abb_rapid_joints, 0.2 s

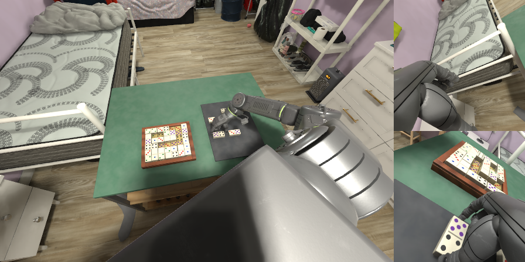R joints 12 60 -35 76 107 -60 -76, 389 -369 751, -17 8 -98, 45 89 -1, 38, tips 13 4 105, 13 72 106, 6 37 59, -8 34 52, -18 32 48. L joints -55 89 75 125 80 -76 36, 434 364 1134, 0 0 -100, -100 0 0, 81, tips 13 10 103, 18 -89 104, 3 -90 105, -11 -90 102, -24 -88 86. Torso joints 760. Base. Head -35 57. Camera 110 -40 1417, 45 -31 -84, -57 -82 0
T_ROB_R: MoveAbsJ [11.8,60.3,-35.4,75.8,107.4,-59.8,-76.2], vmax, fine, tool0;
T_ROB_R: g_MoveTo 37.6;
T_ROB_R: Set_thumb [12.9,4.1,104.7];
T_ROB_R: Set_index [12.8,71.9,105.6];
T_ROB_R: Set_middle [5.7,36.6,59.1];
T_ROB_R: Set_ring [-7.9,33.7,52.4];
T_ROB_R: Set_little [-17.5,32.5,47.7];
T_ROB_L: MoveAbsJ [-55.4,89.0,74.6,125.4,79.6,-75.6,35.8], vmax, fine, tool0;
T_ROB_L: g_MoveTo 80.6;
T_ROB_L: Set_thumb [12.7,10.4,103.3];
T_ROB_L: Set_index [17.7,-89.1,104.2];
T_ROB_L: Set_middle [3.4,-89.5,105.2];
T_ROB_L: Set_ring [-10.5,-90.1,102.1];
T_ROB_L: Set_little [-23.7,-87.9,85.7];
Set_torso [760.1];
Set_base [0.0,0.0,0.0];
Set_head [-34.7,56.9];

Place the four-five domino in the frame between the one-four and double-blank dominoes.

T_ROB_R: MoveAbsJ [10.4,65.5,-34.4,84.1,108.5,-56.4,-67.5], vmax, fine, tool0;
T_ROB_R: g_MoveTo 23.1;
T_ROB_R: Set_thumb [13.7,16.9,104.7];
T_ROB_R: Set_index [13.6,59.5,105.3];
T_ROB_R: Set_middle [5.7,36.6,56.8];
T_ROB_R: Set_ring [-8.0,33.8,50.8];
T_ROB_R: Set_little [-16.7,33.5,46.2];
T_ROB_L: MoveAbsJ [-55.3,89.0,74.7,125.4,79.6,-75.7,35.7], vmax, fine, tool0;
Set_base [0.0,0.1,0.0];
